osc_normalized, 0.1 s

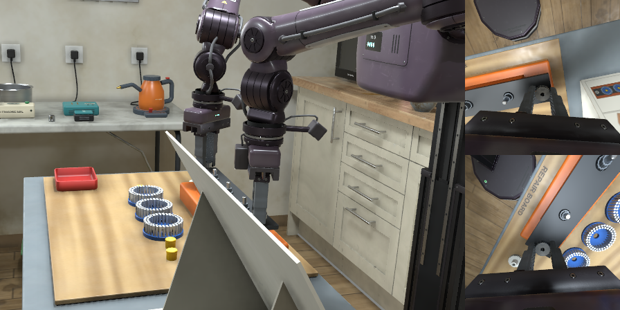R 460 -139 100, 0 0 -100, 79 61 0, 26. L 464 180 99, 0 0 -100, 31 95 0, 26. Base. Camera 828 1040 435, -33 -91 -25, -94 33 5

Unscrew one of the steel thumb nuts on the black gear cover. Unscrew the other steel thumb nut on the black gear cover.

[0.000, 0.000, 0.000, -0.001, -0.003, 0.092, 0.25, 0.000, 0.000, 0.000, 0.005, 0.009, 0.092, 0.25, 0.000, 0.000, 0.000]
